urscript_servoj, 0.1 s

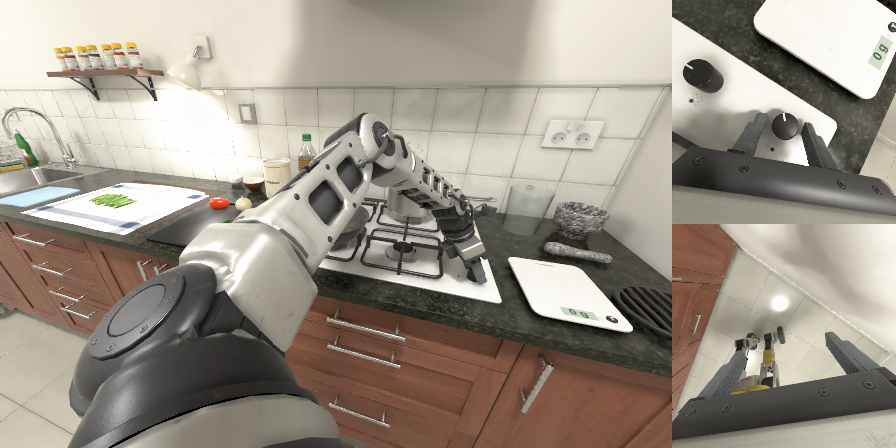R joints 151 55 -128 99 -57 101 -145, 389 -309 285, 0 0 -100, 0 -100 0, 110. L joints -68 143 20 60 -12 35 -49, 623 385 29, 44 -22 -87, -42 -91 1, 52. Torso joints 431. Camera 81 82 424, 40 79 -46, 89 -45 0
servoj([2.6346, 0.9620, -2.2351, 1.7224, -0.9961, 1.7583, -2.5247]) # right
rq_move(0) # right
servoj([-1.1802, 2.4891, 0.3492, 1.0415, -0.2143, 0.6118, -0.8479]) # left
rq_move(135) # left
set_torso([0.431])

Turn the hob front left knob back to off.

servoj([-1.1801, 2.4921, 0.3403, 1.0389, -0.1842, 0.6109, -0.8815]) # left
